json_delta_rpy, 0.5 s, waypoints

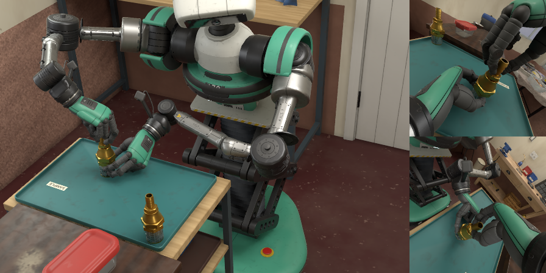R 490 -166 122, 0 -1 -100, -31 95 -1, 11, tips 15 34 123, 24 60 125, 6 59 123, -10 40 63, -21 39 56. L 487 -162 34, 47 -73 -50, -84 -54 1, 33, tips 15 -24 124, 23 -72 125, 6 -71 125, -10 -43 56, -22 -42 51. Base. Camera 1493 730 1019, -71 -41 -57, -47 88 -6

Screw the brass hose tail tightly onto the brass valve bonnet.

{"right": {"position": {"x": -2.5, "y": -1.3, "z": 0.7}, "rotation": {"roll": 0.3, "pitch": -0.5, "yaw": -60.5}, "grip": 0.00, "thumb": {"thumb_x": 2.8, "thumb_y": 20.6, "thumb_z": -8.1}, "index": {"index_x": -2.1, "index_y": -12.2, "index_z": -4.1}, "middle": {"middle_x": -0.5, "middle_y": -9.2, "middle_z": -3.1}, "ring": {"ring_x": 0.1, "ring_y": -0.1, "ring_z": -4.9}, "little": {"little_x": 0.0, "little_y": 0.6, "little_z": -4.0}}, "left": {"position": {"x": 0.2, "y": -0.7, "z": -0.2}, "rotation": {"roll": 0.1, "pitch": -0.2, "yaw": 0.0}, "grip": 0.19, "thumb": {"thumb_x": 0.0, "thumb_y": -16.6, "thumb_z": -4.0}, "index": {"index_x": -0.7, "index_y": 9.7, "index_z": -2.1}, "middle": {"middle_x": -0.1, "middle_y": 6.6, "middle_z": -1.9}, "ring": {"ring_x": -0.5, "ring_y": -0.3, "ring_z": -0.7}, "little": {"little_x": 0.4, "little_y": 0.1, "little_z": 0.0}}, "base": {"forward": 0.0, "left": 0.1, "turn_left": 0.0}}
